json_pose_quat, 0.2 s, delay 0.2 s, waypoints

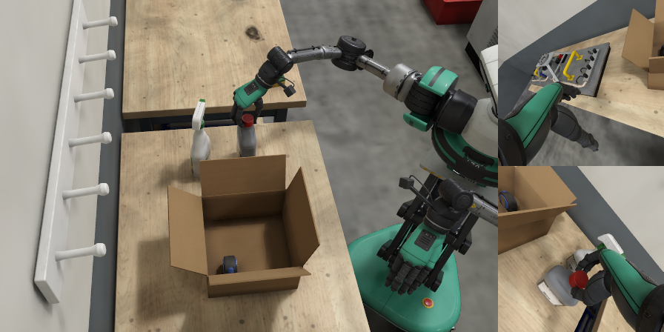R 385 -625 219, -1 -1 -100, 89 -46 0, 31, tips 15 23 124, 24 69 125, 6 69 125, -10 43 56, -22 42 51. L 582 -10 296, 0 0 -100, -100 0 0, 96, tips 15 12 123, 21 -106 124, 4 -106 125, -13 -107 122, -28 -104 102. Camera 1262 8 1376, -50 -35 -79, -61 79 4
{"right": {"position": [0.385, -0.625, 0.219], "rotation": [0.001, 0.854, 0.520, -0.004], "gripper": 0.031, "thumb": [0.015, 0.023, 0.124], "index": [0.024, 0.069, 0.125], "middle": [0.006, 0.069, 0.125], "ring": [-0.010, 0.043, 0.056], "little": [-0.022, 0.042, 0.051]}, "left": {"position": [0.582, -0.010, 0.296], "rotation": [0.000, 0.707, -0.707, 0.000], "gripper": 0.096, "thumb": [0.015, 0.012, 0.123], "index": [0.021, -0.106, 0.124], "middle": [0.004, -0.106, 0.125], "ring": [-0.013, -0.107, 0.122], "little": [-0.028, -0.104, 0.102]}}

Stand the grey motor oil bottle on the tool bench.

{"right": {"rotation": [0.001, 0.855, 0.518, -0.005], "gripper": 0.034, "thumb": [0.015, 0.021, 0.124], "index": [0.024, 0.071, 0.126], "middle": [0.006, 0.070, 0.125], "little": [-0.021, 0.041, 0.051]}, "left": {"position": [0.581, -0.011, 0.297]}}
